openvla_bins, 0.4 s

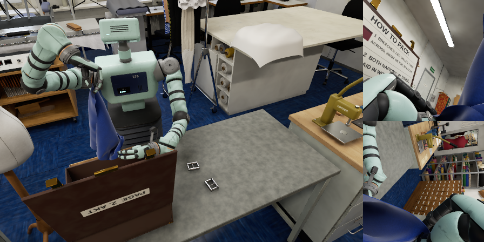R -285 -100 756, 14 99 3, 98 -14 16, 0, tips 8 36 104, 17 35 103, 3 41 107. L -234 124 884, -100 10 -3, -4 -15 99, 0, tips 12 -33 105, 18 -39 104, 3 -38 105. Base. Camera 935, -2 -80 -61

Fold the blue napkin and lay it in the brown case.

128 128 128 128 128 128 0 128 128 128 128 128 128 128 128 128 135 126 132 127 128 128 0 128 128 128 128 128 128 128 128 128 128 128 128
